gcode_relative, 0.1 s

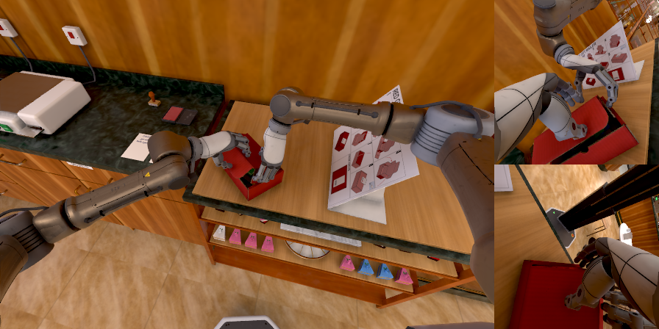R 605 -72 141, 30 35 -89, -95 8 -29, 73, tips 11 6 134, 25 96 135, 6 94 135, -11 98 131. L 603 10 180, 23 -40 -89, -43 78 -46, 49, tips 13 -18 134, 25 -83 136, 6 -83 136, -11 -84 131. Base. Head -2 50. Camera 133 -2 722, 63 -2 -77, -4 -100 0

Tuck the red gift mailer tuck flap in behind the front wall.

T1 G91 G1 X1.2 Y-13.4 Z-6.7 A0.8 B0.1 C0.2 S73.3
T2 G91 G1 X0.2 Y-0.1 Z0.3 A0.0 B0.0 C0.0 S49.7
